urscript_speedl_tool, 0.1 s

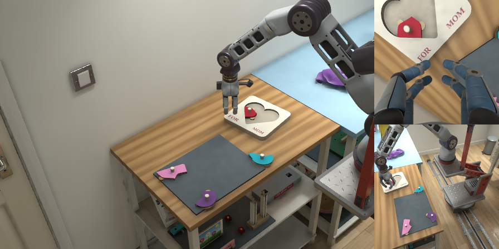R 87 1181 1509, -2 100 2, 0 2 -100, 24, tips 18 -19 146, 18 20 146, -18 18 146, -18 -18 146. Base. Camera 2113, -5 64 77, 100 8 0

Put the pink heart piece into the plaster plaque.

speedl(in_tool([-0.162, 0.163, -0.002, -0.02, 0.02, 0.00]), a=5)
rq_move(202)
set_thumb([0.000, 0.000, 0.000])
set_index([0.000, 0.000, 0.000])
set_middle([0.000, 0.000, 0.000])
set_ring([0.000, 0.000, 0.000])
set_base([0.000, 0.000, 0.00])
